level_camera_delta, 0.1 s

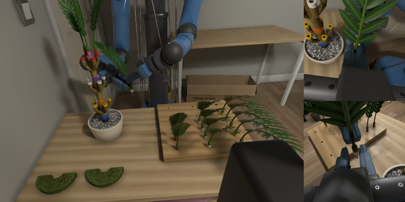R -128 370 702, 82 34 -46, -49 1 -87, 22. L -114 335 692, -78 55 29, 35 0 94, 4. Base. Camera 1264, -3 55 84, 100 6 0

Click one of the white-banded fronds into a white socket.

R511504493500500500500 L500500500500500500496 B500500500
